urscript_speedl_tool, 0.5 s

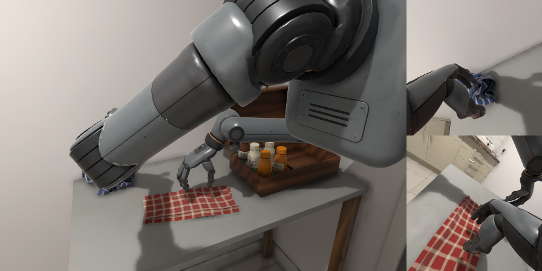R -31 463 679, 1 100 0, -99 1 -15, 56, tips 17 11 124, 27 83 125, 6 83 125, -16 84 121. L -299 443 780, 1 100 1, 62 0 -78, 56, tips 17 -11 123, 27 -83 125, 6 -83 124, -16 -83 121. Camera 537, -1 40 92, 100 3 0

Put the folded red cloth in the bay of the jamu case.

speedl(in_tool([0.000, 0.061, 0.067, -0.01, 0.00, -0.02]), a=5) # right
rq_move(106) # right
set_thumb([0.000, 0.000, 0.000]) # right
set_index([0.000, 0.000, 0.000]) # right
set_middle([0.000, 0.000, 0.000]) # right
set_ring([0.000, 0.000, 0.000]) # right
speedl(in_tool([0.000, -0.001, 0.000, 0.00, 0.00, 0.00]), a=5) # left
rq_move(106) # left
set_thumb([0.000, 0.000, 0.000]) # left
set_index([0.000, 0.000, 0.000]) # left
set_middle([0.000, 0.000, 0.000]) # left
set_ring([0.000, 0.000, 0.000]) # left
